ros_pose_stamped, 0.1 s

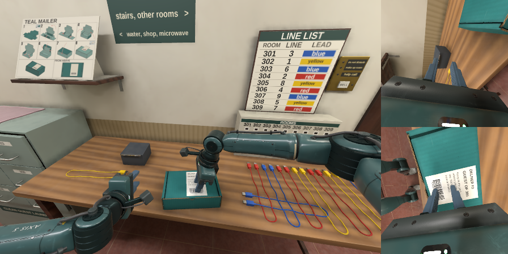R 491 -29 897, 4 24 -97, 100 4 5, 30. L 468 193 955, 94 0 -35, -35 2 -94, 30. Base. Head 0 27. Camera 120 0 1336, 89 0 -45, 0 -100 0
right_pose: {position: {x: 0.4907, y: -0.0288, z: 0.8975}, orientation: {x: -0.685, y: -0.718, z: -0.099, w: 0.068}}
right_gripper: {position: 0.0299}
left_pose: {position: {x: 0.4678, y: 0.1928, z: 0.9551}, orientation: {x: -0.576, y: 0.586, z: -0.398, w: 0.408}}
left_gripper: {position: 0.0303}
base: {forward: 0.0000, left: 0.0000, turn_left: 0.000}
head: {pan: -0.002, tilt: 0.471}

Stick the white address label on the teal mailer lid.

right_pose: {position: {x: 0.4917, y: -0.0318, z: 0.9255}, orientation: {x: -0.685, y: -0.718, z: -0.098, w: 0.068}}
right_gripper: {position: 0.0300}
left_pose: {position: {x: 0.4687, y: 0.1926, z: 0.9548}, orientation: {x: -0.576, y: 0.586, z: -0.397, w: 0.408}}
